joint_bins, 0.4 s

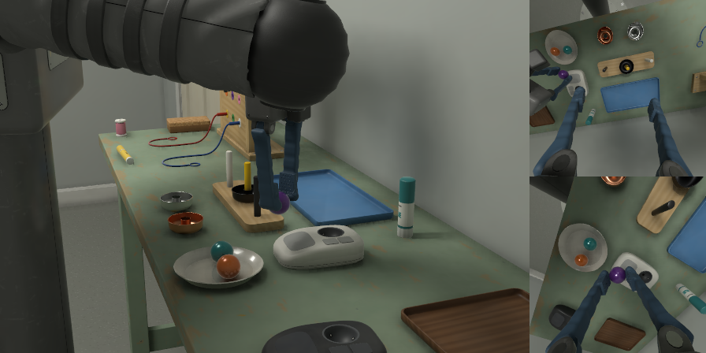R joints 79 26 -89 118 -137 111 -87, 399 -38 104, 1 1 -100, 61 79 1, 31. L joints 105 45 -90 124 -113 113 -145, 405 158 261, 0 0 -100, 12 99 0, 124. Camera 303 -968 421, 8 95 -30, 100 -8 -1

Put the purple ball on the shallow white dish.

133 136 116 162 131 121 103 52 128 128 128 128 128 128 128 255
